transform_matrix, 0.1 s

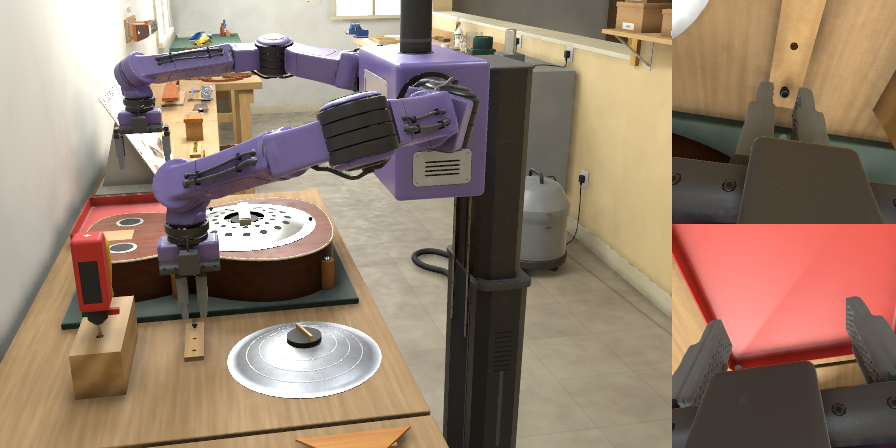R 607 -353 139, 0 0 -100, 100 0 0, 94. L 494 259 33, 0 0 -100, 100 0 0, 18. Base. Camera 439 1378 552, -15 -93 -32, -99 17 -2
right matrix: 0.002 1.000 0.000 0.607 1.000 -0.002 -0.001 -0.353 -0.001 0.000 -1.000 0.139; gripper: 0.094
left matrix: 0.004 1.000 0.001 0.494 1.000 -0.004 -0.002 0.259 -0.002 0.001 -1.000 0.033; gripper: 0.018
base: 0.000 0.000 0.000

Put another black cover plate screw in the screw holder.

right matrix: 0.002 1.000 0.001 0.606 1.000 -0.002 -0.001 -0.353 -0.001 0.001 -1.000 0.140
left matrix: 0.004 1.000 0.002 0.481 1.000 -0.004 -0.002 0.255 -0.002 0.002 -1.000 0.091
